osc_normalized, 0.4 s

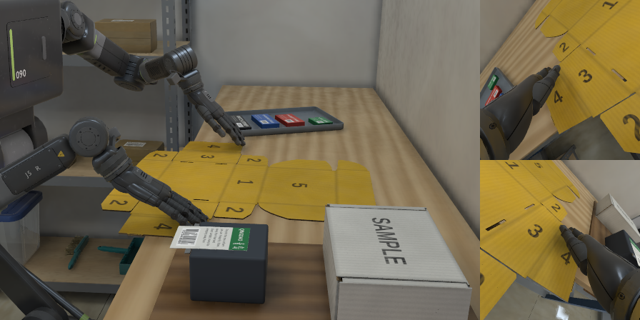R 457 -203 809, 1 0 -100, 97 25 1, 29, tips 56 104 74, 27 144 97, 4 152 104, -17 145 98, -40 123 85. L 385 302 841, -19 -1 -98, -98 -5 19, 30, tips 55 -104 75, 27 -144 97, 4 -153 103, -17 -145 97, -40 -123 85. Base. Camera 890 -1153 1302, -25 91 -32, 96 27 1

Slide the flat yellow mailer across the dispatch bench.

[0.005, -0.001, -0.003, 0.000, 0.000, 0.000, 0.41, 0.000, 0.000, 0.000, 0.000, 0.000, 0.000, 0.001, 0.007, -0.007, 0.000, 0.000, 0.000, 0.000, 0.000, 0.000, 0.021, -0.007, 0.005, -0.004, 0.217, 0.001, 0.38, 0.000, 0.000, 0.000, 0.000, 0.000, 0.000, 0.000, 0.001, -0.009, 0.000, 0.000, 0.000, 0.000, 0.000, 0.000, 0.000, 0.000, 0.000]
